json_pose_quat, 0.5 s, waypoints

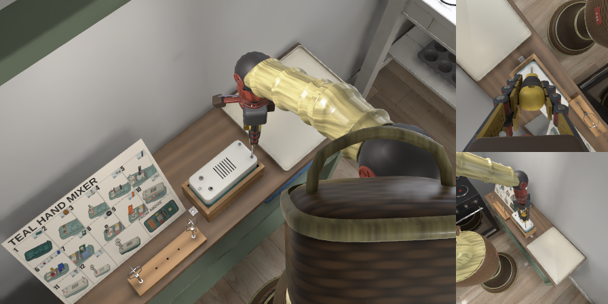R 483 95 296, 0 -3 -100, -97 26 0, 30. Base. Camera -38 339 1439, 39 -13 -91, -33 -94 -1
{"arm": {"position": [0.483, 0.095, 0.296], "rotation": [0.011, 0.610, -0.793, 0.011], "gripper": 0.030}, "base": [0.000, 0.000, 0.000]}

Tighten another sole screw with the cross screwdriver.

{"arm": {"position": [0.485, 0.094, 0.292], "rotation": [0.006, 0.270, -0.963, 0.002], "gripper": 0.021}}
